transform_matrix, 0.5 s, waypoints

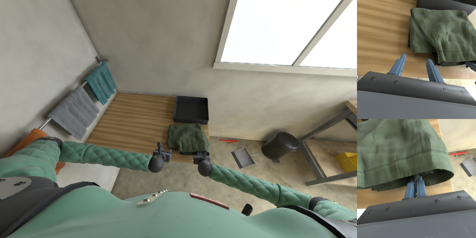R 496 -112 814, 70 7 -71, 10 -99 0, 4. L 471 129 883, 70 -10 -71, -14 -99 0, 53. Base. Head 6 52. Camera 134 8 1684, 61 6 -79, 10 -100 0
right matrix: 0.703 0.101 0.704 0.496 0.069 -0.995 0.074 -0.112 0.708 -0.004 -0.706 0.814; gripper: 0.004
left matrix: 0.698 -0.140 0.702 0.471 -0.099 -0.990 -0.098 0.129 0.709 -0.001 -0.705 0.883; gripper: 0.053
base: 0.000 0.000 0.000
head: 0.098 0.902

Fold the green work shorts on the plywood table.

right matrix: 0.704 0.102 0.703 0.470 0.071 -0.995 0.073 -0.137 0.707 -0.001 -0.708 0.829; gripper: 0.000
left matrix: 0.704 -0.132 0.698 0.471 -0.088 -0.991 -0.099 0.129 0.705 0.008 -0.709 0.883
